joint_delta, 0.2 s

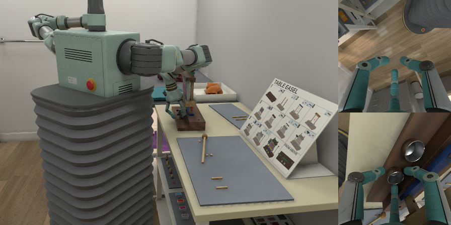R joints 87 3 -116 79 -128 89 -75, 543 -21 40, 19 -22 -96, 62 -73 29, 50, tips 0 -33 147, 28 16 147, -28 16 146. L joints 132 75 -116 134 146 -116 140, 318 350 281, 0 0 -100, -71 -71 0, 29, tips 0 22 147, 19 -11 147, -20 -11 147. Torso joints 394. Base. Camera -693 -838 571, 77 55 -33, 59 -81 2

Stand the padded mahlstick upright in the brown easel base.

R522455463522461542555499t500501500i500500500m500500500 L500501500500500499500501t500500500i500500500m500500500 B500500500
